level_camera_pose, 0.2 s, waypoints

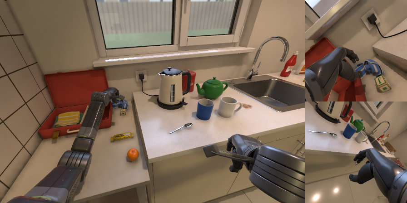R 243 373 253, 10 97 22, 39 -24 89, 49, tips 15 15 124, 24 79 125, 6 79 125, -10 40 66, -21 39 60. L -261 405 738, -1 84 54, 1 54 -84, 35, tips 15 -22 125, 24 -72 125, 6 -72 125, -10 -40 66, -21 -39 60. Base. Head 27 26. Camera 1356, -2 51 86, 100 4 0
R561593313510597522539476589049t500500500i500500500m500500500r500500500l500500500 L435601435499584554501554416035t500500500i500500500m500500500r500500500l500500500 B500500500 E500500

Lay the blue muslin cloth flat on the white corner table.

R561593313509597522539476589050i500499500m500499500 L437604438500580560500560420035
